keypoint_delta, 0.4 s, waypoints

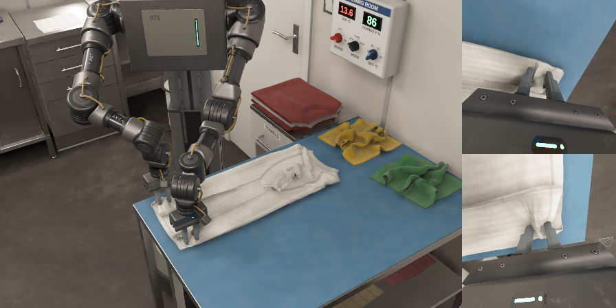R -282 1122 1317, 0 100 -1, -86 0 -51, 26. L -174 1122 1127, -1 100 0, -86 -1 -50, 26. Base. Camera 1959, -2 58 82, 100 4 0

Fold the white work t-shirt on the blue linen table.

R506504501488500495512500509 L505506504514500507490500493 B500500500
